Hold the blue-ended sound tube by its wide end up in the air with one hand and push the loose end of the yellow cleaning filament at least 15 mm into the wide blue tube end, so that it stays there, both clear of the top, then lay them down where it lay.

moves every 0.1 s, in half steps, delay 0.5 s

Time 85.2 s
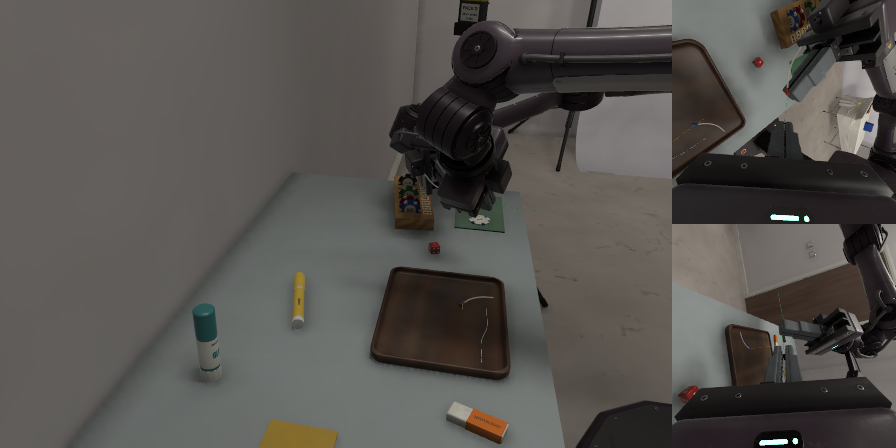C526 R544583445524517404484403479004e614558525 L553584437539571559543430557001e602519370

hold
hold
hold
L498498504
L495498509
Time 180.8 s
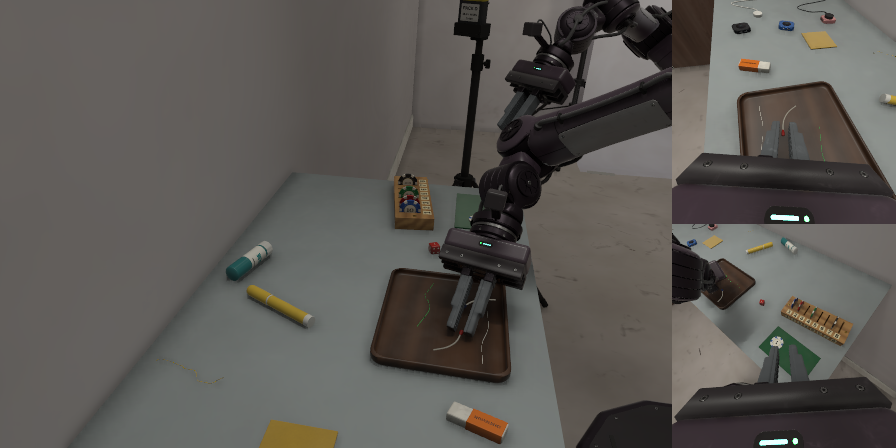C526 R574576501444574464446500584014e668542575 L539613399462565434413500550008e608529400

hold
L502498498500500500507
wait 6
L502492500
L502484500502500500500
L502476498510502503500
L502472496521502506500
L501470494539504509500
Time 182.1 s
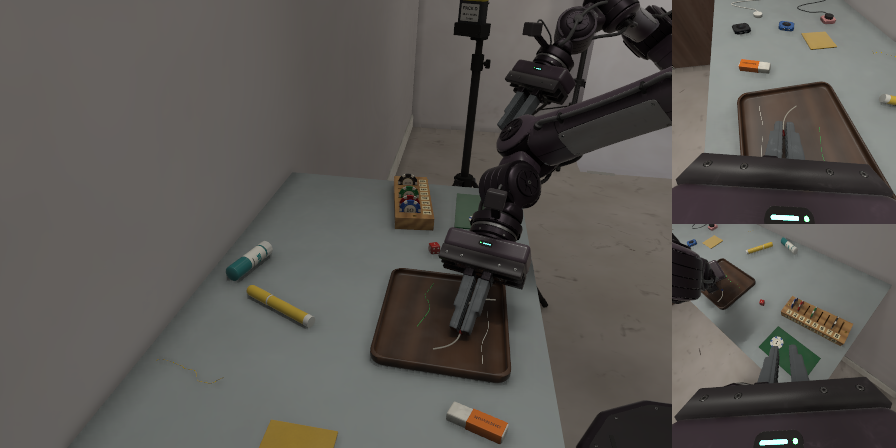C526 R574576501444574464446500584014e668542575 L539613399463565434413500549004e608528400

L501470494558504513500
L502472496564506514500
L500472498564506516500
L497474504564506516500e549578355
L493476507564508514500e538614366
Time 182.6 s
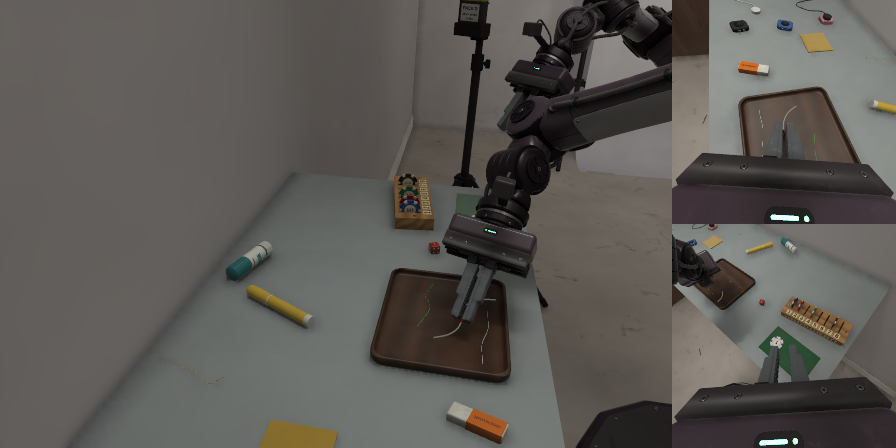C526 R574576502444574464446500584014e668543575 L539607399459574447414488550004e614524388

L487480508564506514500e531628391
L483484510561504509500e523616425
L479488513552502484500e491562477
L478492515543504459500
L476494521538506447500
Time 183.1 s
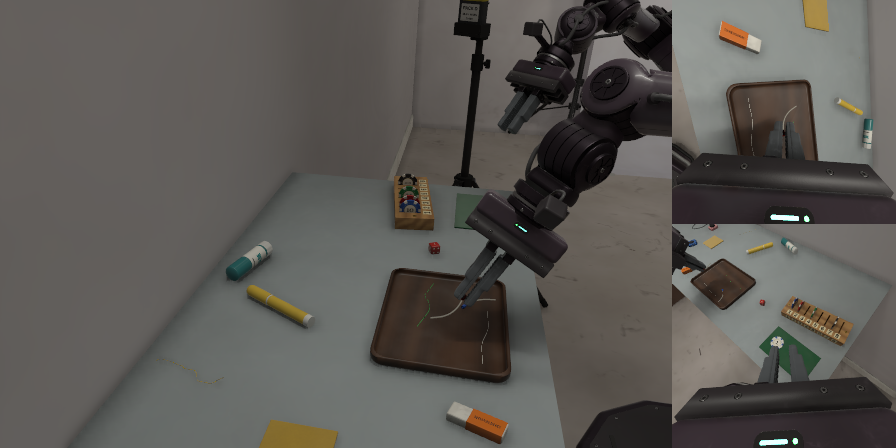C526 R575576501444574464446500584014e668543575 L538599399445583500422448535004e628540347

L479494523538504447500
L480496520536504449500
L482498518534504450500e423474596
L484498518533504454500e425478610
L482496518531502460500e433494611
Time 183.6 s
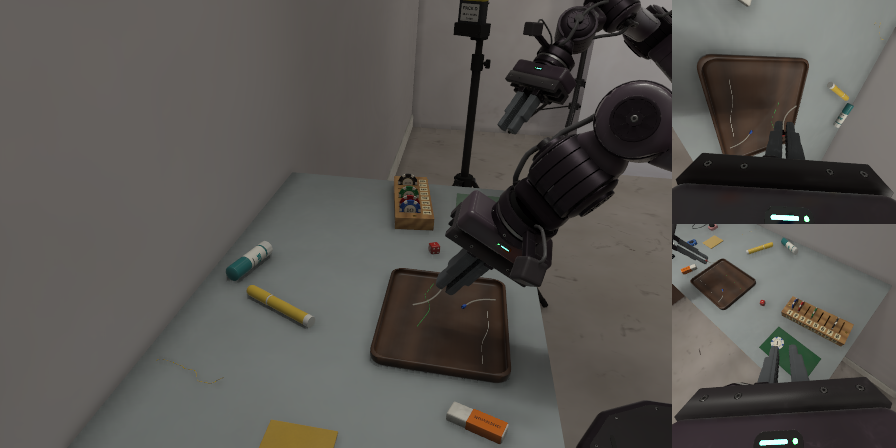C526 R574576501444574464446500584014e668543575 L531597403464584542411456511004e624552343

L482496518532502462500e441522592
L486504518535504456500e444562567
L492516515534506452500e447598549
L499524506529504458500e461604531
L504524500521502471500e476588521
